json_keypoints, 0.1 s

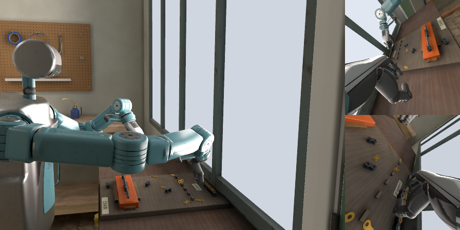R 662 -46 51, 22 1 -98, 9 100 3, 15, tips 17 25 107, 17 66 108, 7 43 68. L 466 240 102, 0 0 -100, -57 82 0, 15, tips 17 -25 106, 17 -68 108, 6 -43 74. Base. Camera 310 -1067 445, 24 96 -13, 97 -24 1
{"right": {"points": [636.2, -47.6, 168.1, 660.5, -63.5, 50.4, 663.8, -28.8, 51.6], "thumb": [16.9, 25.0, 106.7], "index": [17.3, 66.4, 108.0], "middle": [6.5, 43.4, 68.2]}, "left": {"points": [465.9, 239.7, 222.3, 455.7, 254.2, 102.3, 475.9, 225.3, 102.3], "thumb": [17.2, -25.5, 106.1], "index": [17.2, -67.9, 107.6], "middle": [6.2, -43.4, 74.2]}, "base": [0.0, 0.0, 0.000]}

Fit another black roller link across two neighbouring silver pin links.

{"right": {"points": [605.1, -53.2, 171.9, 626.7, -71.3, 54.1, 634.4, -39.9, 55.1], "thumb": [16.9, 25.9, 105.8], "index": [17.2, 63.5, 107.0], "middle": [6.5, 43.4, 68.4]}, "left": {"points": [465.9, 239.6, 222.2, 455.6, 254.3, 102.2, 476.0, 225.2, 102.1], "thumb": [17.2, -25.4, 106.1], "index": [17.1, -68.1, 107.6], "middle": [6.2, -43.5, 75.2]}}
